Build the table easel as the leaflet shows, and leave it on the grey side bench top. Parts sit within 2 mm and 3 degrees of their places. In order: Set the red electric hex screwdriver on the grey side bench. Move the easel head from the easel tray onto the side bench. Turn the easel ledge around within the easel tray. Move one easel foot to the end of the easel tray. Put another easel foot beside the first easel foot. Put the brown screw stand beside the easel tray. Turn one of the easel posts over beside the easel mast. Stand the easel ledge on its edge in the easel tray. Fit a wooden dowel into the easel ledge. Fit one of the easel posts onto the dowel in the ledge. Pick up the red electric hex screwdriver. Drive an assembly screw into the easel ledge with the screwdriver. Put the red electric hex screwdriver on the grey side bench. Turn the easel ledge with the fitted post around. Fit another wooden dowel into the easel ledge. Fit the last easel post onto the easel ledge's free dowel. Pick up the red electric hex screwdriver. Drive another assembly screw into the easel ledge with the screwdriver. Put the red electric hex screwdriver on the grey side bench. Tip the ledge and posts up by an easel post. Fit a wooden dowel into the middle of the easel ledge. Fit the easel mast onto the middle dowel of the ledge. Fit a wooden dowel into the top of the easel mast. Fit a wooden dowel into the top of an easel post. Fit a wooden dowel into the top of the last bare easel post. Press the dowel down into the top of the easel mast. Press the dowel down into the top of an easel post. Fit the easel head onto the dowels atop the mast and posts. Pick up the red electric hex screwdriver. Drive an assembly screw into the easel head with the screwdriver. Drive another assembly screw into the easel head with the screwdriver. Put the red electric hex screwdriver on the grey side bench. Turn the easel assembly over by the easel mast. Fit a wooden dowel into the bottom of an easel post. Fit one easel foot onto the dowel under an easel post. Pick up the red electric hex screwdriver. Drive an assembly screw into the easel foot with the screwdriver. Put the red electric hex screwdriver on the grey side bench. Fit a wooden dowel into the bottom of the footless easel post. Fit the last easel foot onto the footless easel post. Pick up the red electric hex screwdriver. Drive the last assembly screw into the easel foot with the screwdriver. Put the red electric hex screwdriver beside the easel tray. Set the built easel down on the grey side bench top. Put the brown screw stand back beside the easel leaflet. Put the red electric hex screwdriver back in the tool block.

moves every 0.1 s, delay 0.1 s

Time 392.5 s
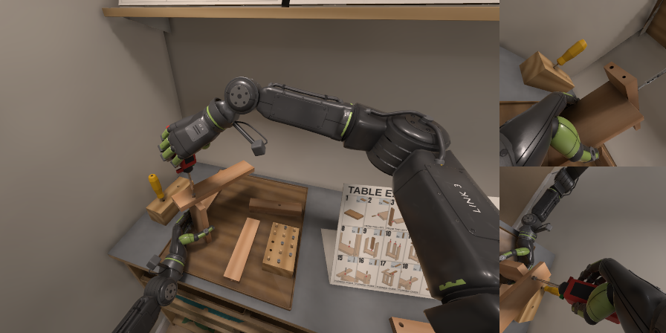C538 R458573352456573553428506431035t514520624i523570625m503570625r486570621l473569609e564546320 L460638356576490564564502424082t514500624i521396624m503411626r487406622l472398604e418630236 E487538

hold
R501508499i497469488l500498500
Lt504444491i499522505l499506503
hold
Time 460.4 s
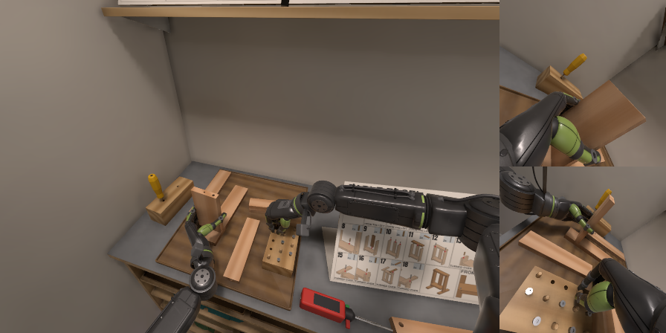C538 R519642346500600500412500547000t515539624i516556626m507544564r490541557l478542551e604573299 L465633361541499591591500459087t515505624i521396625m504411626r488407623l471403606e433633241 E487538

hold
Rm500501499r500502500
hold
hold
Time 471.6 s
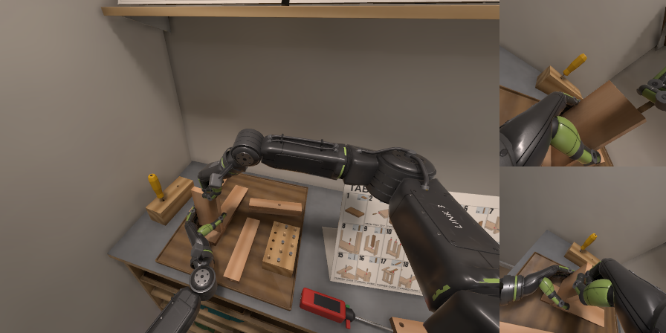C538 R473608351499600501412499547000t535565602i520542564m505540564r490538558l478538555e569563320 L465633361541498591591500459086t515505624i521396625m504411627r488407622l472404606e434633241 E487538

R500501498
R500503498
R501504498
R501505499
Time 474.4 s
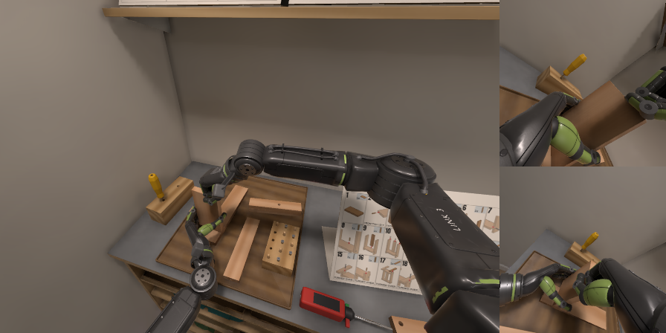C538 R472613351496600504412495547000t535565602i520542564m505540563r490538558l478538555e570566320 L465633361541498591591501459086t515505624i521396625m504412627r488407623l471403606e434633242 E487538

Lt503447497l501505502
hold
hold
hold
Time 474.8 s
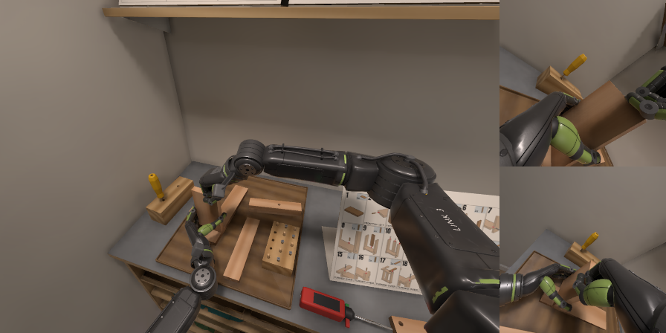C538 R472613351496600504412495547000t535565602i520542564m505540563r490538558l478538555e570566320 L465633361541498591591501459086t515505624i521396625m504412627r487407623l471403606e434633242 E487538

hold
hold
Rm501500505
hold
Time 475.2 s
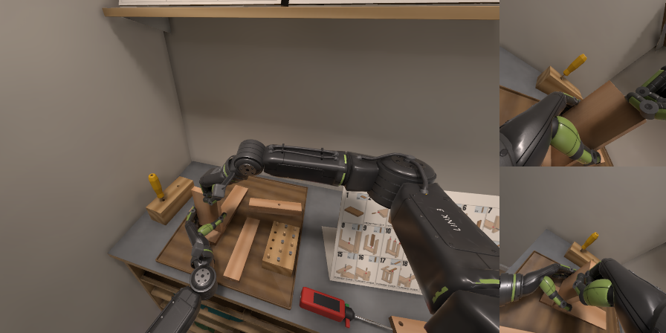C538 R472613351496600504412495547000t535565602i520542564m506540564r490538558l478538555e570566320 L465633361541498591591501459086t515505624i521396625m504412627r487407623l471403606e434633242 E487538

hold
hold
Rm499500505
hold
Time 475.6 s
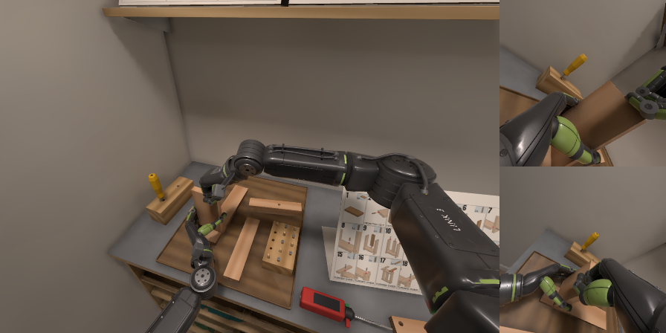C538 R472613351496600504412495547000t535565602i520542564m506540564r490538558l478538555e570566320 L465633361541498591591501459086t515505624i521396625m504412627r487407623l471403606e434633242 E487538

R506526496
R506527496
R506528496
R506530496
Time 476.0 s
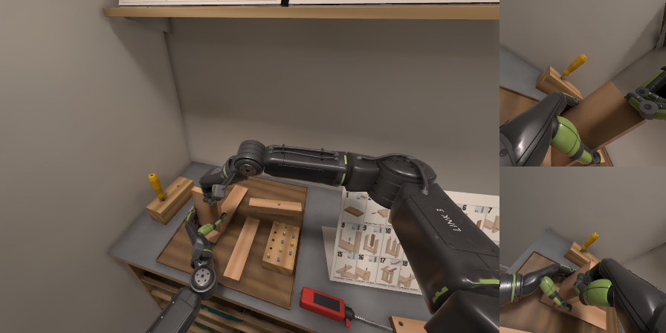C538 R472613351496600504412494547000t535565602i520542564m505540563r490538558l478538555e570566320 L465633361541498591591501459086t515505624i521396625m504411627r487407623l471403606e433633242 E487538

R506531496 Li499525504r501508500l500505502
R507531496
R507532495
R507533495
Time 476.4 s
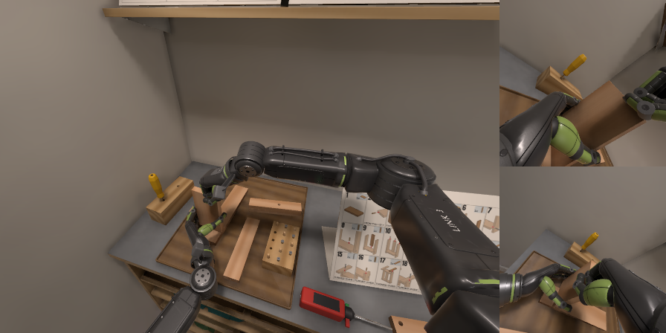C538 R472613352495600505412494547000t535565602i520542564m505540563r490538558l478538555e570566320 L465633362541498591591501459086t515505624i521396625m504412627r488407623l471403606e434633242 E487538

R499500501500500500500 L499500501500500500500
hold
R499502501m500499502
Rm500500499
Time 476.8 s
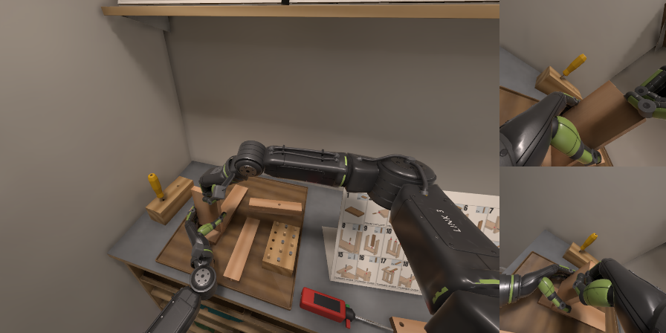C538 R472613351495600505412493547000t535565602i520542564m505540567r490538558l478538555e570566319 L465633361541498591591501459086t516505624i521396625m504412627r488407623l471404607e434632241 E487538

hold
Rm500500499
Rm500500498
R500495498498500498500
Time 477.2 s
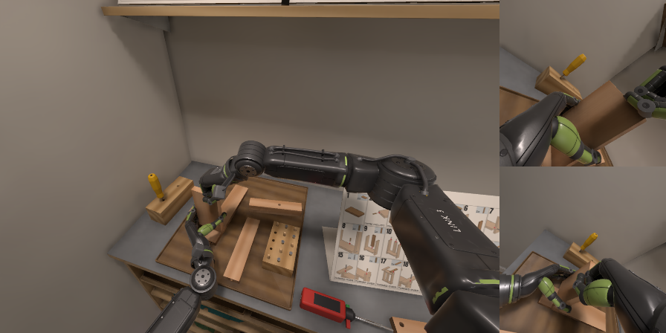C538 R472613351495600505412493547000t535565602i520542564m505540565r490538558l478538555e570566319 L465633361541498591591502459086t516506624i521396625m504412627r488407623l471404607e434632241 E487538

R500485499497500497500m500500498
R499478500497500498500
R499479500497500498500
R499484499498500498500
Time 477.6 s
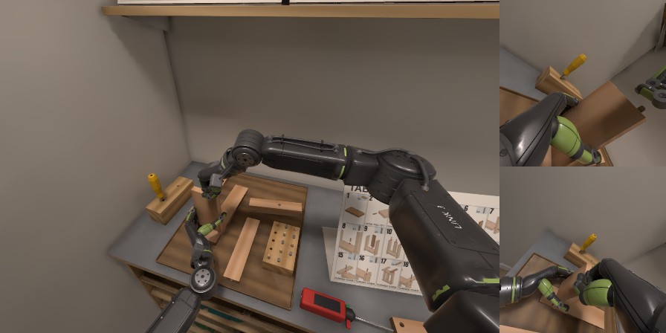C538 R472606351499600500412499547000t535565602i520542564m505540564r490538558l478538555e568562320 L465633361541498591591501459086t516505624i521396625m504412627r488407623l471404607e434633241 E487538

R500490499499500498500 Lt500447497i500525504r500508501
R500494499
hold
Lt499447497r501507500
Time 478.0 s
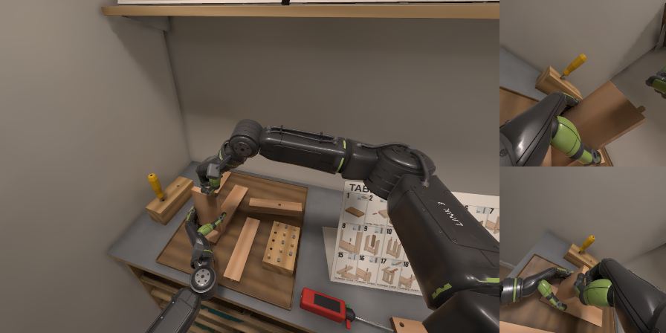C538 R472603351501600499412501547000t535565602i520542564m505540564r490538558l478538555e567560320 L465633361541498591591501459086t516505624i521396625m504412627r487407623l471404607e434633241 E487538

hold
hold
L501499499
L503499499 B500500502
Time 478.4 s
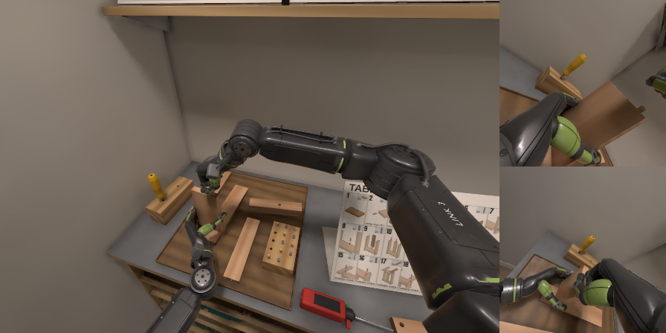C538 R472603351501600499412501547000t535565602i520542564m505540564r490538558l478538555e567560320 L465633361541498591591501459086t516505624i521396625m504412627r488407623l471404607e434633241 E487538

L506499500500501500500 B501501505
L510499501500502500500 B501501508
L512499501500503500500 B501502511
L515499501500503500500 B501502514
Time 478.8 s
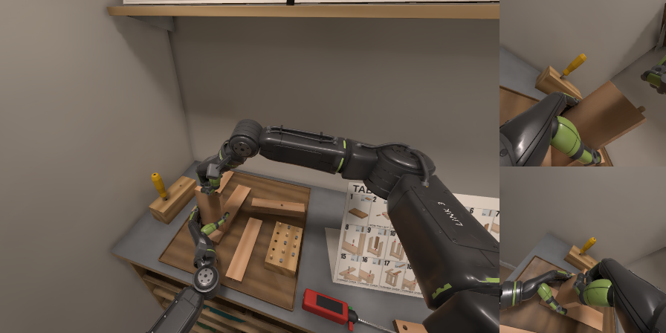C538 R472604351501600499412501547000t535565602i520542564m505540564r490538558l478538555e567561320 L469633361543498590590501457086t516505624i521396625m504412627r488407623l471404607e435632242 E487538

L517499501500503500500 B502502516
L520499501500504500500 B502503518
L522499501499504500500 B502503519
L523499500499504500500 B502503521
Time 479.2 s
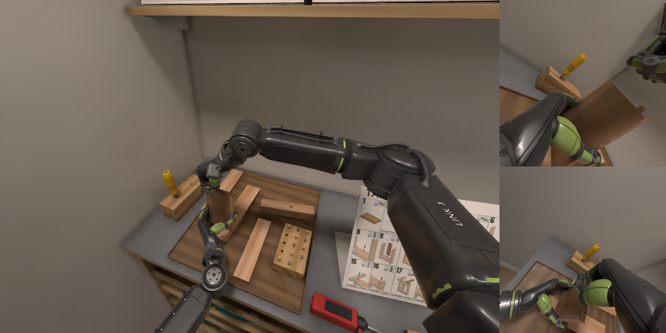C538 R472604351501600499412501547000t535565602i520542564m505540564r490538558l478538555e567561320 L478633362548498588588501452086t516505624i521396625m504412627r488407623l471404607e439632244 E487538

L524499500500504500500 B503503522
L524499500500505500500 B503503522
L524499500500505500500t498447497i501525504 B502503523
L524499500500504500500e508497508 B502504522
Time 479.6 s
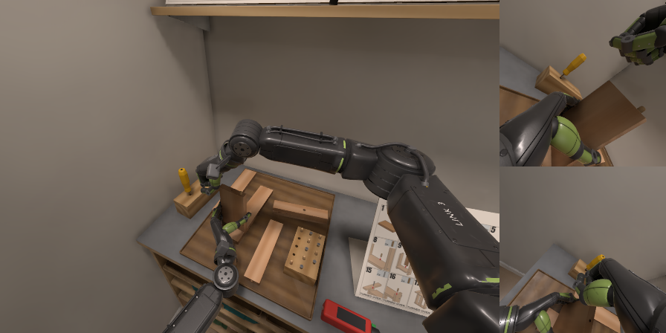C538 R472604351501600499412501547000t535565602i520542564m505540564r490538558l478538555e567561320 L489633362554498584584501446086t516505624i521396625m504412627r488407623l471404607e444631246 E487538

L522499499500504500500e507497508 B502504521
L520499498500504500500e508497506 B502503520
L518499498500503500500e508498505 B502502518
L517499498500503500500 B502502516
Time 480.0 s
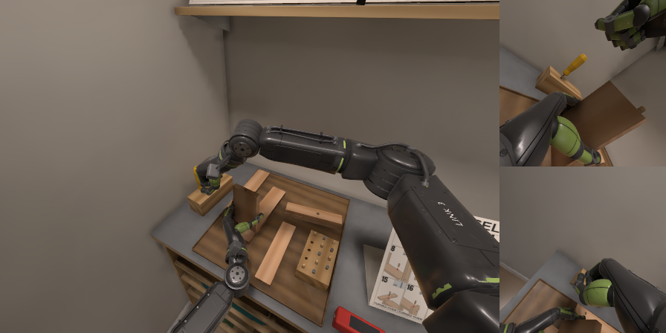C538 R472604351501600499412501547000t535565602i520542564m505540564r490538558l478538555e567561320 L499633362559498581581501441086t516505624i522396625m504412627r488407623l471404607e447630249 E487538

L515499498500503500500 B502502514
L511499498500502500500 B501502511
L508499499 B501501508
L504499499500501501500 B501501505
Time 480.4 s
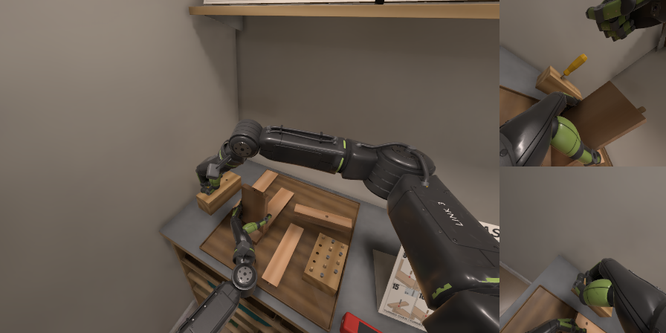C538 R472603351501600499412501547000t535565602i520542564m505540564r490538558l478538555e567560320 L505633361561498579579501439086t515505624i522396625m504412627r488407623l471404607e450630250 E487538

L501499499
L499499499500500500500
hold
hold
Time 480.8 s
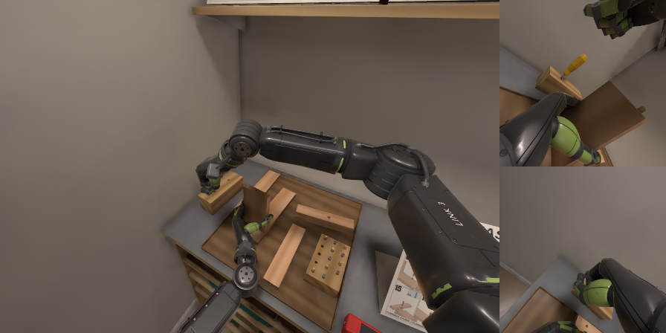C538 R472603351501600499412501547000t535565602i520542564m505540564r490538558l478538555e567560320 L505633361562498579579501438086t515505624i522396625m504412627r488407623l471404607e449630250 E487538

hold
hold
hold
hold
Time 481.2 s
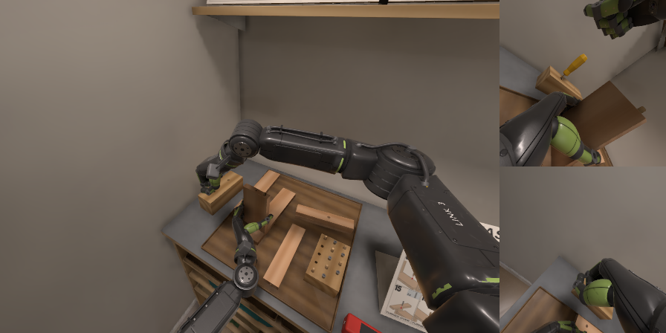C538 R472604351500600499412501547000t535565602i520542564m505540564r490538558l478538555e567560320 L505633361562498579579501438086t515505624i522396625m504412627r488407623l471404607e449630250 E487538

hold
hold
Li499525504l501504502
hold
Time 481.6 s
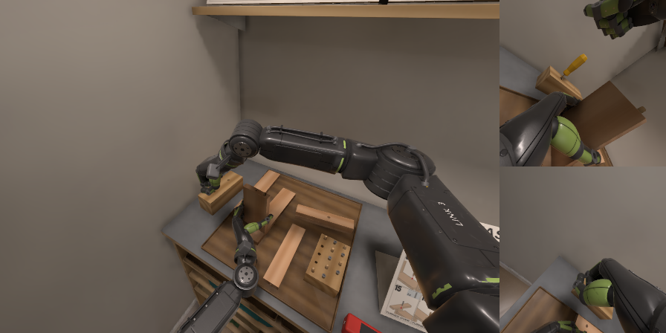C538 R472604351500600499412501547000t535565602i520542564m505540564r490538558l478538555e567560320 L505633361562498579579501438086t515505624i522396625m504412627r488407623l471403606e449630250 E487538

hold
Ll501506502
hold
hold
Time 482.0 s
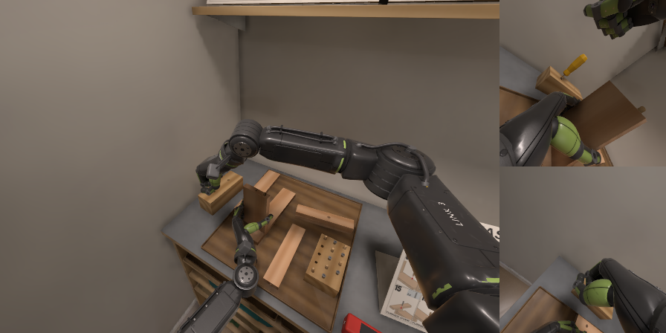C538 R472604351500600499412501547000t535565602i520542564m505540564r490538558l478538555e567560320 L505633361562499579579501438086t516506624i521397625m504412627r488407623l472404606e449630250 E487538

Ll500504502
hold
Ll500505502
L500498499
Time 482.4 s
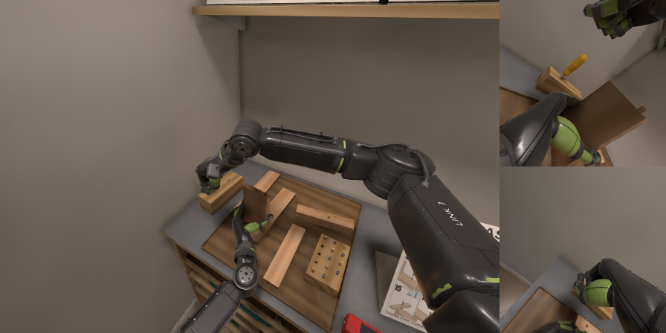C538 R472604351501600499412501547000t535565602i520542564m505540564r490538558l478538555e567560320 L505633361562498579579501438086t515506624i521397625m504412627r488407623l472404607e449630250 E487538

R499498499e499502500 Le500504500
Re499504500 Le500508500
Re499506500 L499498499e501512499
Re499507500 Le501514499
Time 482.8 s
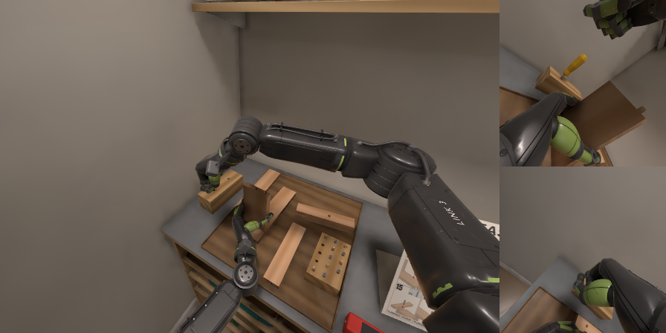C538 R472600351500600499412501547000t535565602i520542564m505540564r490538558l478538555e567559320 L505630361562498579579501438086t515506624i521397625m504412627r488407623l472404607e450630249 E487538

Re498508500 Le501516500
Re498509500 Le501518500
R499498499e498510500 Le501519501
Re497510500 Le501520502
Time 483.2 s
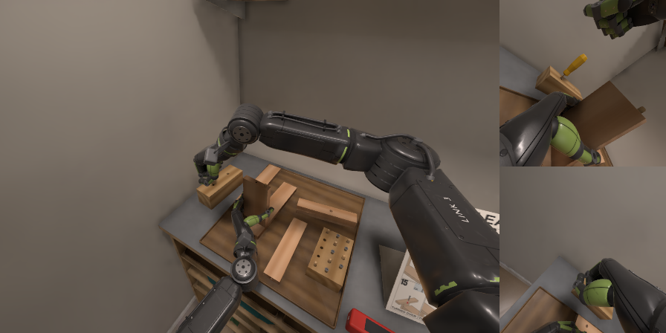C538 R472593351501600499412501547000t535565602i520542564m505540564r490538558l478538555e566555320 L505622361562498579579501438086t515506624i521397625m504412627r488407623l472404607e450630249 E487538

Re497510500 L499498500e501520503
Re497511500 Lt499447497l499504502e501519503
Re497511500 Le501518504
Re497509500 Le500517504
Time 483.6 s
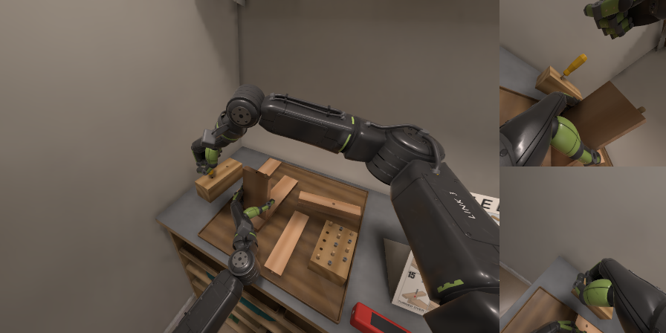C538 R472583351500600499412501547000t535565602i520542564m505540564r490538558l478538555e565551321 L505613362562498579579501438086t515506624i521397625m504412627r488407623l471404607e450630250 E487538

Re497509500 Ll500506502e500515504
Re497507500 Le500512504
Re498506500 Le500510504
L500499499l500503501
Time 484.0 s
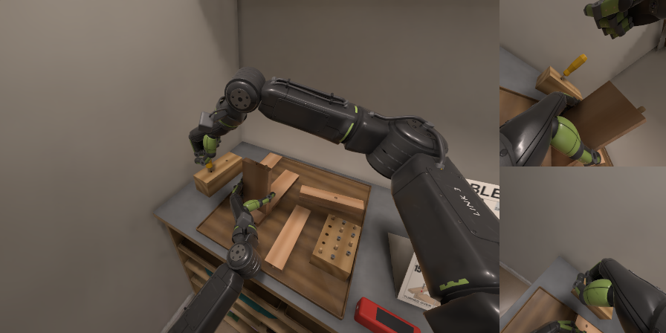C538 R472577351501600499412501547000t535565602i520542564m505540564r490538558l478538555e564547320 L505607362562499579579501438086t515506624i521397625m504412627r488407623l471404607e450629252 E487538

R499500499e499503500 Le500504502
hold
L499499499
hold
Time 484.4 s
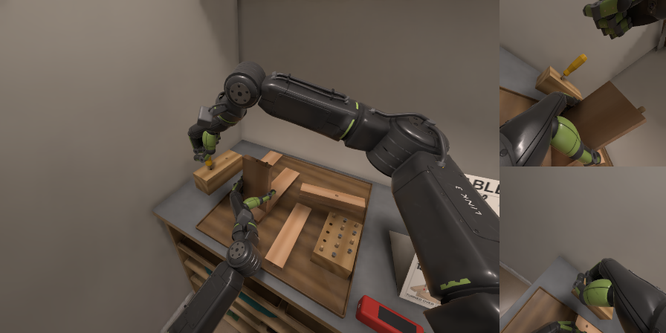C538 R472576351501600499412501547000t535565602i520542564m505540564r490538558l478538555e564547320 L505605361562498579579501438086t515506624i521397625m504412627r488407623l472404606e450629252 E487538

hold
R503501507500501501500
R507504516
R511506525500502502500
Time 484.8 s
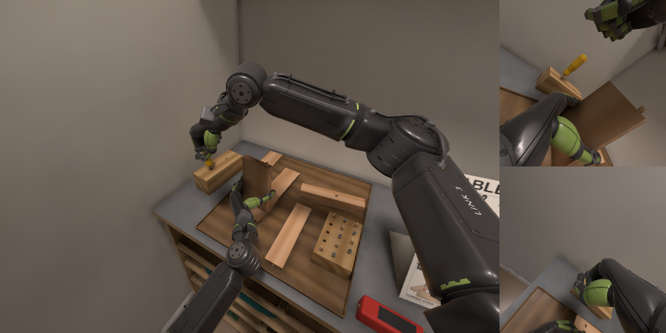C538 R474577355500600499412500547000t535565602i520542564m505540564r490538558l478538555e565548320 L505605362562498579579501438086t515506624i521397625m504412627r488407623l472404606e450629252 E487538

R514509532500503503500
R517513537500503503500
R519517539500502503500
R521521537500502503500 Li501524504l499504502
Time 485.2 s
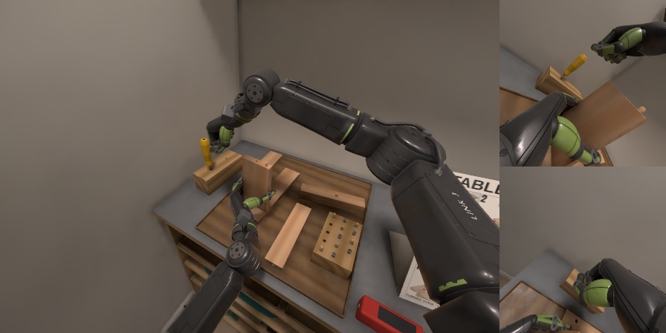C538 R481582371495600498414496551000t535565602i520542564m505540564r490538558l478538555e566553321 L505605361562498579579501438086t515506624i521397625m504412627r488407623l472404606e450629252 E487538

R523525534500502502500
R524528531500502502500 Ll499506502
R524530528501502502500
R524533523501502501500 Li500524504l500504502
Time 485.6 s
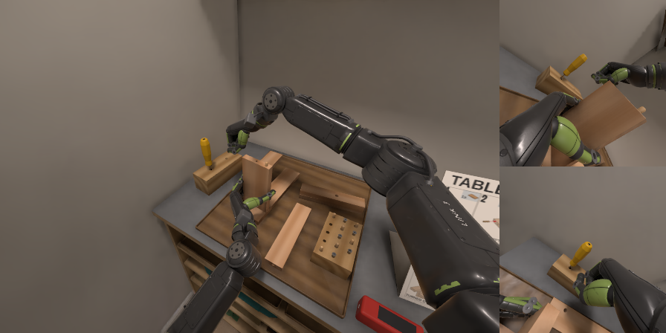C538 R491595385491600498416493553000t535565602i520542564m505540564r490538558l478538555e567561320 L505605361562498578578501438086t515506624i522397625m504412627r488407623l471404607e450629252 E487538

R523533519e502514498 Lr501508500l500502501
R520529515500501501500
R517524511 Ll500504502
R512518507
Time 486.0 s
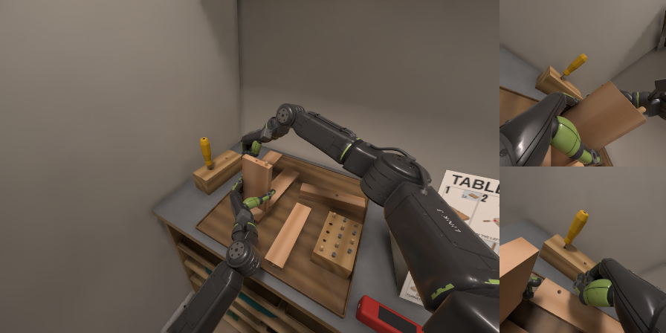C538 R500608393490599498416492554000t535565602i520542564m505540564r490538558l478538555e567567320 L505605361562498578578501438086t515506624i522397625m504412627r488407623l471403606e450629252 E487538

R508513505 Ll500506502
R505507503
R503504501
Lt499447497l500504502
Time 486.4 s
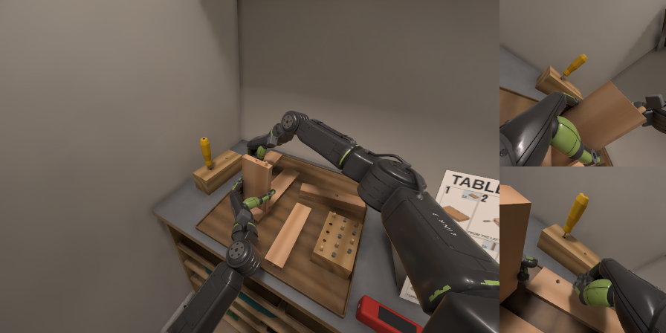C538 R503612395490599498416492554000t535565602i520542564m505540564r490538558l478538555e567569319 L505605361562498579579501438086t516506624i522397625m504412627r488407623l471404607e450629252 E487538

hold
Ll499505502
hold
hold
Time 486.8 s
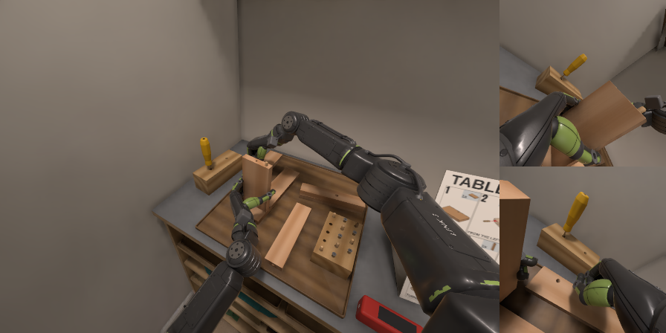C538 R503612395490599498416492554000t535565602i520542564m505540564r490538558l478538555e567569319 L505605361562498578579501438086t516506624i522397625m504412627r488407623l471404607e450629252 E487538

hold
Rt499499502i500498504m500500501
Rt499488511i500494523m500498513r500499502l501499501
Rt494464523i501511551m500510541r500497525l502496514
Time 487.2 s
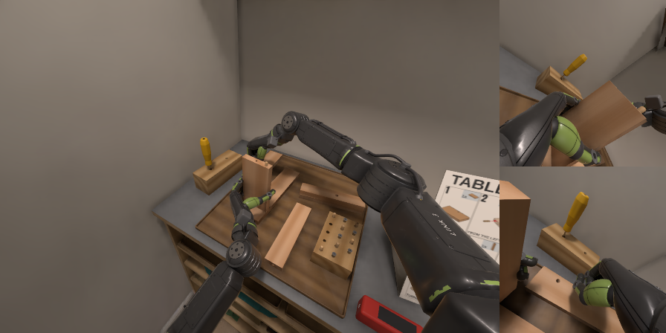C538 R503612395490599498416492554000t535561607i520537571m505539568r490537559l478537555e567569319 L505605361562498579579501438086t516506624i522397625m504412627r488407623l471404607e450629252 E487538

Rt487440520i503549557m499541556r498525558l500505539
Rt484442508i502568535m499564543r497556557l495540551
Rt488463499i500546508m499552518r498568531l495571528
Rt492481496i499521497m499526502r500539506l495554506
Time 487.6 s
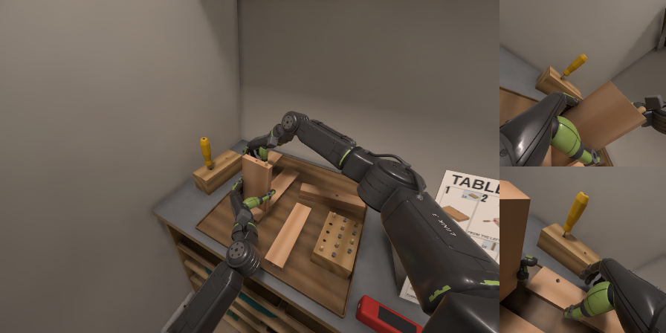C538 R503612395490599498416492554086t520496626i522598627m504597626r488587623l476576609e567569319 L505605361562498579579501438086t516506624i522397625m504412627r488407623l471404607e450629252 E487538

Ri499507498m500510499r500516498l496528494
Rr500508499l499508497
Ri500502499
Rl500502499
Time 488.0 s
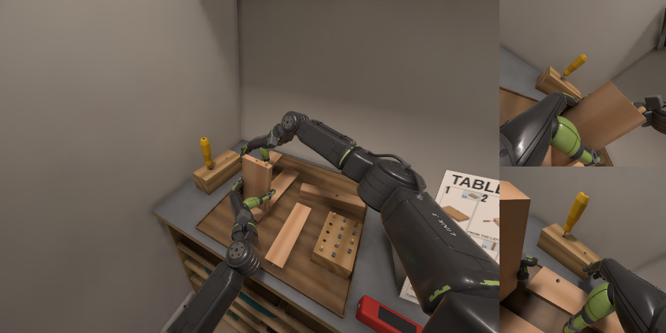C538 R503612395490599498416492554096t516488623i521605625m504606625r488606622l472604603e567569319 L505605361562498579579501438086t516506624i522397625m504412627r488407623l471404607e450629252 E487538

Lr500508500l500506502
hold
Rt500503501i500499500m500496500r500497500l500498501
R499501498t500511501i500491500m500488500r500488500l500491505 Ll500503501
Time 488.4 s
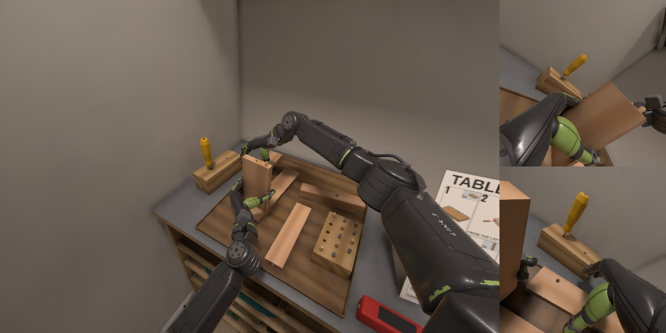C538 R503612395490599498416492554096t515489623i521600626m504605625r488606622l472604602e567569319 L505605361562498579579501438086t516506624i522397625m504412627r488408623l471404607e450629252 E487538

R499503498t500511501m500488500
R499504498t499512500i500493499m500488500r500489500l500493503
R499504499t499504500i500499499m500495500r500496500
R498504499t500504500i500497500m500496500r500496500l500496502
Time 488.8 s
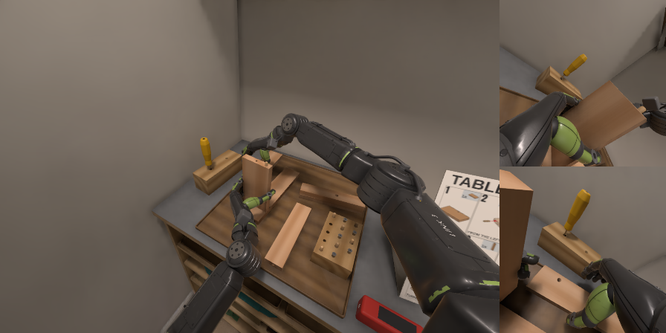C538 R503615395490599498417492554073t515503625i521591626m504591625r488592622l473592608e567570319 L505605361562498579579501438086t516506624i522397625m504412627r488408623l472404606e450629252 E487538

R498504498t500510500i500496500m500497500r500497500
R498505498t500501500i500499500m500498500r500498500
R499505498t501515500i500492500m500495500
R499504498t500497500i500501500m499500500 Li499523504l499504502
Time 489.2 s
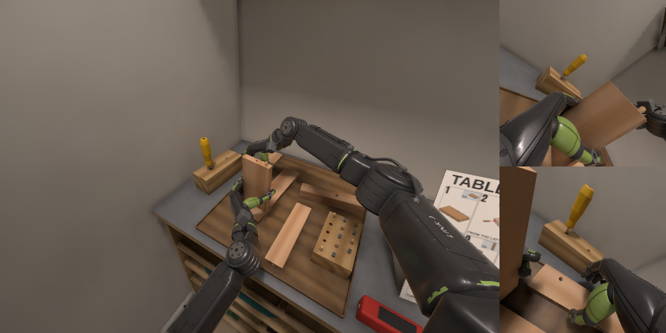C538 R502617395490599498416492554062t515510625i521587626m504587625r488589622l472591609e566572319 L505605361562498579579501438086t516506624i522397625m504412627r488408623l472404606e450629252 E487538

R499503499i500502500m500501500
R499504499 Ll499506502
R499506498
R499509498500501500500 Ll500504502
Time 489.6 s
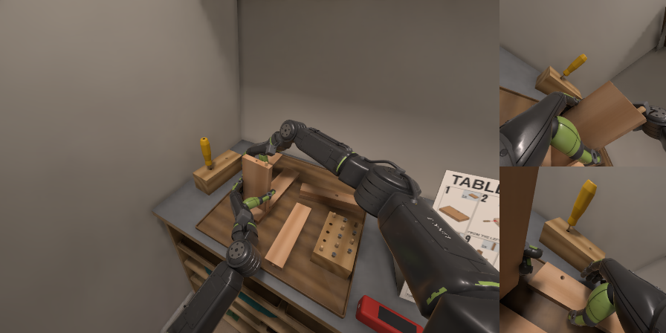C538 R502620395490599498417492554067t515506625i521588626m504588625r488589622l472591609e566573319 L505605361562498578578501438086t515506624i521397625m504412627r487408623l471405607e450629252 E487538

R499512499 Ll500502501
R499511499
R500506499 Ll500504502
R500502498 Ll500506502
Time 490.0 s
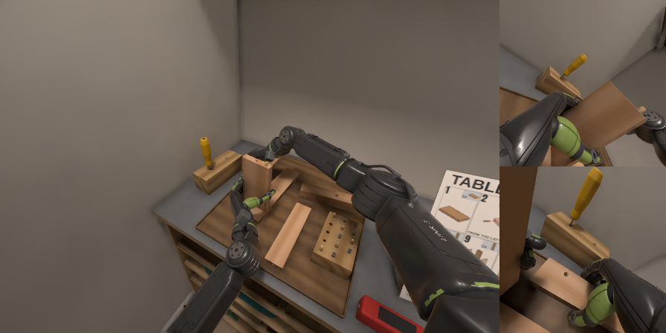C538 R502624395489599498417492555067t515506625i521588626m504588625r488589622l472591609e565575318 L505605361562498578578501438086t515506624i521397625m504412627r487407623l471403606e450629252 E487538

hold
hold
Rt500502500i500498500m500496500r500497500l500497501 Ll500504502
Rt500504500i500497500m500495500r500496500l500494501
Ri500497500m500495500r500496500
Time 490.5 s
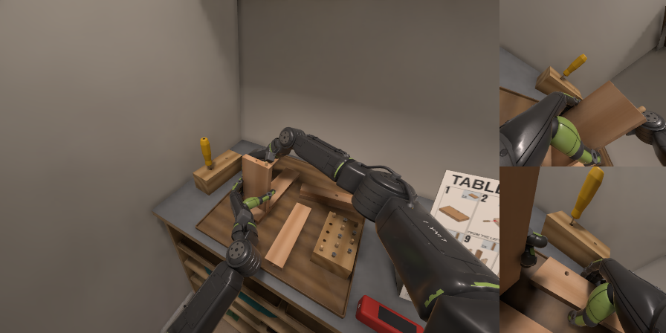C538 R502625395489599498417492555066t515506625i521587626m504587625r488588622l472589609e565575318 L505605361562498579579501438086t516506624i521397625m504412627r487408623l471404607e450629252 E487538

Rt500504500i500496500m500495500r499495500l500496500 Ll500506502
R500500499t500503500i500496500m500495500r499495500l500497499
Rt500503500i500496500m500499500r500495500l500497499
Rt500503500i500499500m500499500r500499500 Lt498447497i500523504l500503501
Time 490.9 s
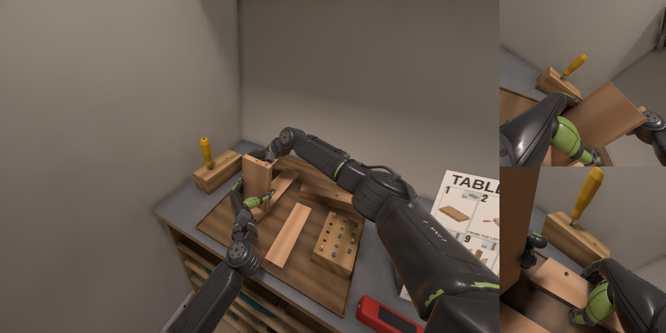C538 R502624395489599499417492555059t515510625i521583626m504585625r487583622l472582609e565575318 L505605361562498579579501438086t516506624i521397625m504412627r487408623l471404607e450629252 E487538

Rt502525496i500489499m500493499r500497499
Rt504544488i500478497m500487498r500494499
Rt505551482i499472494m500484497r501492499
Rt505549482m500483497
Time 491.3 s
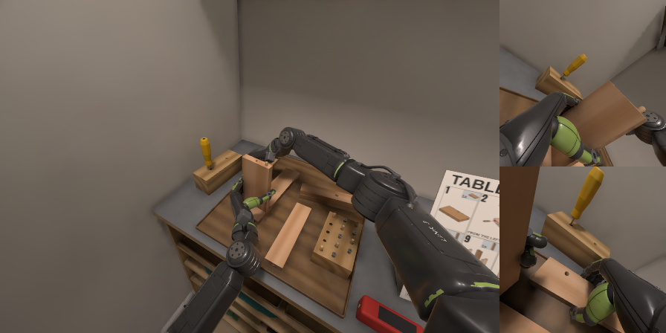C538 R502624395489599499417491555054t515514624i521583626m504585625r487584622l472581609e565575318 L505605361562498579579501438086t516506624i521397625m504412627r487408623l472404606e450629252 E487538

Rt506550480i499468492m500480496l500496500
Rt506550480
Li501523504l499504502
hold
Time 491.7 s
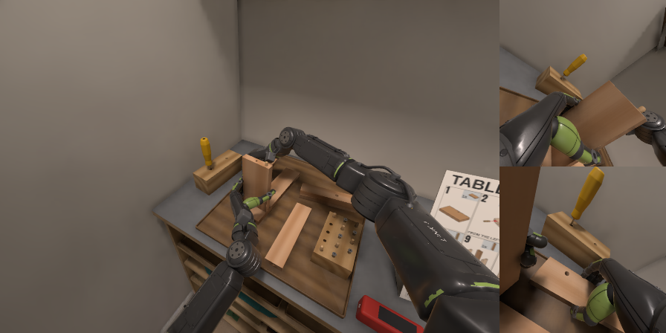C538 R502624395489599499417491554054t514515624i521583626m504584625r488584622l472578609e565575318 L505605361562498579579501438086t516506624i521397625m504412627r487408623l472404606e450629252 E487538

Lr501508500l499506502
hold
R502500498 Ll499504502
R505500497 Ll500502501
